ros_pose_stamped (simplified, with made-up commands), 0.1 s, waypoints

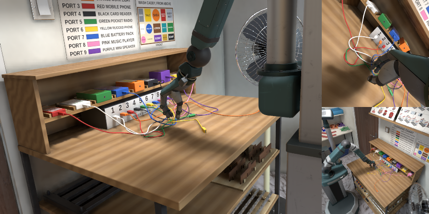R 125 583 838, 9 2 -100, 1 100 2, 19, tips 15 30 124, 24 64 125, 6 63 125. Base. Camera -647 7 1117, 75 61 -25, 61 -79 -8
pose: {position: {x: 0.1246, y: 0.5834, z: 0.8376}, orientation: {x: 0.007, y: 0.999, z: 0.009, w: 0.045}}
gripper: {position: 0.0187}
thumb: {thumb_x: 0.0153, thumb_y: 0.0298, thumb_z: 0.1245}
index: {index_x: 0.0240, index_y: 0.0638, index_z: 0.1250}
middle: {middle_x: 0.0059, middle_y: 0.0631, middle_z: 0.1249}
base: {forward: 0.0000, left: 0.0000, turn_left: 0.000}

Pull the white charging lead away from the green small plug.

pose: {position: {x: 0.1057, y: 0.5915, z: 0.8296}, orientation: {x: -0.004, y: 0.999, z: 0.012, w: 0.043}}
gripper: {position: 0.0195}
thumb: {thumb_x: 0.0152, thumb_y: 0.0301, thumb_z: 0.1238}
index: {index_x: 0.0240, index_y: 0.0637, index_z: 0.1251}
middle: {middle_x: 0.0059, middle_y: 0.0630, middle_z: 0.1250}
